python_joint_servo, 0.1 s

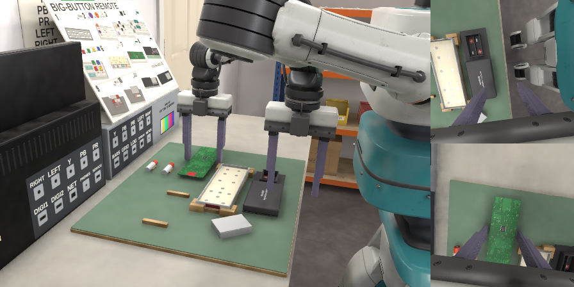R joints 94 27 -102 89 -86 80 -27, 495 -118 877, 0 0 -100, -100 4 0, 74. L joints 106 23 -103 134 96 -76 18, 260 65 916, 0 1 -100, -100 1 0, 76. Torso joints 347. Base. Camera 257 773 1267, 21 -91 -36, -97 -24 3
right.servo_j([1.636, 0.477, -1.775, 1.552, -1.509, 1.402, -0.471])
right.gripper.move(0.074)
left.servo_j([1.850, 0.407, -1.793, 2.341, 1.684, -1.322, 0.311])
left.gripper.move(0.076)
torso.move(0.347)
base.move(0.000, 0.000, 0.000)

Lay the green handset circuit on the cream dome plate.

right.gripper.move(0.061)
